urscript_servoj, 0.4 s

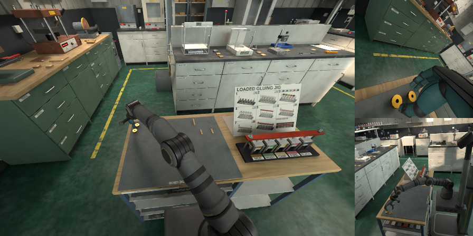R joints -31 58 6 42 -9 43 7, 610 362 76, 0 0 -100, 87 50 0, 38, tips 13 14 105, 17 64 106, 3 64 105. Torso joints 373. Base. Camera 23 151 632, 74 -8 -67, -10 -99 0
servoj([-0.5324, 1.0181, 0.0995, 0.7249, -0.1602, 0.7550, 0.1173])
rq_move(136)
set_thumb([0.013, 0.014, 0.105])
set_index([0.017, 0.064, 0.106])
set_middle([0.003, 0.064, 0.105])
set_torso([0.373])
set_base([0.000, 0.000, 0.0000])

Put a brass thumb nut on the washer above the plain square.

servoj([-0.5329, 1.0275, 0.0962, 0.7562, -0.1623, 0.7160, 0.1229])
rq_move(135)
set_thumb([0.013, 0.015, 0.105])
set_index([0.017, 0.065, 0.105])
